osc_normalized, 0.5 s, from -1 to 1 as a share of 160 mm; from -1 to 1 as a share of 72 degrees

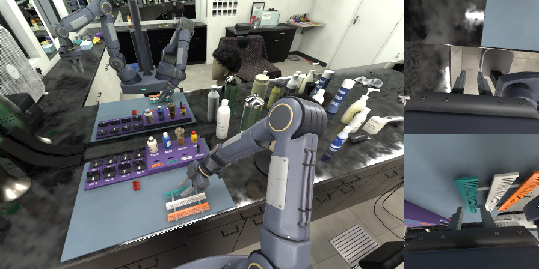R 428 -56 40, -1 71 -70, -100 -1 0, 37. L 263 418 242, 0 0 -100, 0 -100 0, 25. Base. Camera 52 -24 682, 71 -22 -67, -29 -96 0

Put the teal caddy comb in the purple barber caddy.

[-0.002, -0.001, -0.065, 0.000, 0.000, 0.000, 0.57, 0.000, 0.000, 0.000, 0.000, 0.000, 0.000, 0.55, 0.000, 0.000, 0.000]
